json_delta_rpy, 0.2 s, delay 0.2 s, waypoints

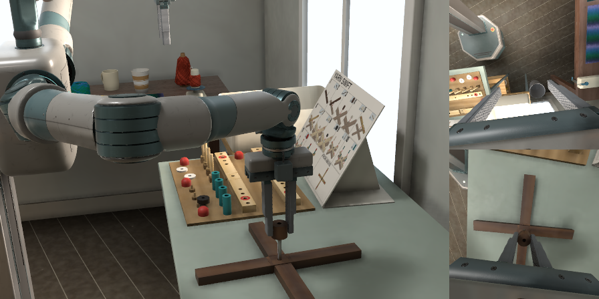R 556 -441 96, 0 0 -100, 100 1 0, 32. L 424 541 345, 0 0 -100, 0 100 0, 128. Base. Camera 267 -1494 673, 16 93 -34, 98 -18 -4

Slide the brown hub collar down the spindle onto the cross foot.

{"right": {"position": {"x": 0.0, "y": 0.0, "z": -40.0}, "rotation": {"roll": 0.0, "pitch": 0.3, "yaw": -0.6}, "grip": 0.17}, "left": {"position": {"x": 0.0, "y": -0.1, "z": 0.2}}, "base": {"forward": 0.0, "left": 0.3, "turn_left": 0.0}}
